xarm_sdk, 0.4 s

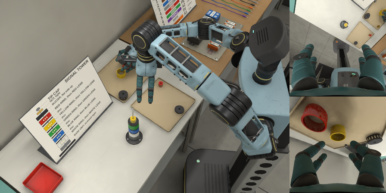R 635 -359 83, 57 31 -77, -47 88 0, 60, tips 18 -38 131, 19 38 131, -19 38 131, -19 -38 131. L 469 99 516, 0 0 -100, 0 -100 0, 112, tips 19 66 131, 19 -66 131, -19 -66 131, -19 66 131. Base. Camera 421 740 1331, 5 -58 -81, -100 -9 0
right.set_servo_cartesian([634.8, -359.0, 83.1, 180.0, 40.1, -151.7])
right.set_gripper_position(453)
right.move_thumb(18.3, -38.1, 131.0)
right.move_index(18.6, 37.7, 131.3)
right.move_middle(-18.6, 37.8, 131.2)
right.move_ring(-18.6, -37.7, 130.8)
left.set_servo_cartesian([468.7, 98.8, 515.5, -180.0, 0.1, 0.0])
left.set_gripper_position(850)
left.move_thumb(18.6, 66.1, 131.0)
left.move_index(18.6, -66.1, 131.0)
left.move_middle(-18.6, -66.1, 131.0)
left.move_ring(-18.6, 66.1, 131.0)
base.move(0.0, 0.0, 0.0)

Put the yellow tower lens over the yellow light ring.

right.set_servo_cartesian([651.2, -348.2, 63.2, 180.0, 40.1, -151.7])
right.move_thumb(18.3, -38.2, 131.0)
right.move_index(18.6, 38.7, 131.3)
right.move_middle(-18.6, 37.5, 131.1)
right.move_ring(-18.6, -38.0, 130.9)
left.set_servo_cartesian([468.6, 98.8, 515.6, -180.1, 0.1, 0.0])
